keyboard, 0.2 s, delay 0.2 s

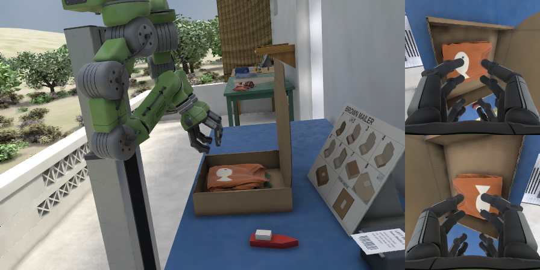R -8 358 1160, 47 88 -5, -88 47 9, 30, tips 19 -23 146, 18 23 147, -18 23 147, -18 -23 146. L 3 358 1270, 47 88 -5, 88 -47 -9, 30, tips 18 23 147, 18 -23 146, -18 -23 146, -18 23 146. Base. Camera 544, -3 26 96, 99 12 0

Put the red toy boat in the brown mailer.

R> d3 r2 s12 i1 e3 j1 z13 thumb 0 -9 0 index 0 9 0 middle 0 9 0 ring 0 -9 0 L> x1
